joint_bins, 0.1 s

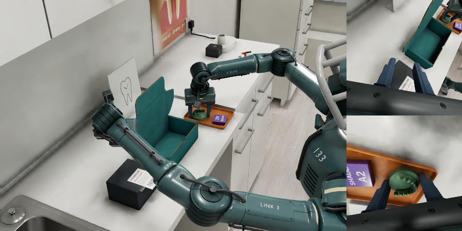R joints 103 48 -103 81 -93 91 -80, 549 -347 20, 7 -20 -98, 93 38 -1, 58. L joints 102 19 -78 42 118 -80 -47, 651 85 200, 20 -65 -73, -96 -29 0, 36. Torso joints 271. Base. Camera 189 895 867, 30 -78 -55, -94 -33 -4

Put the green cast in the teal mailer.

128 128 128 128 128 128 128 118 128 128 128 128 128 128 128 82 128 128 128 128
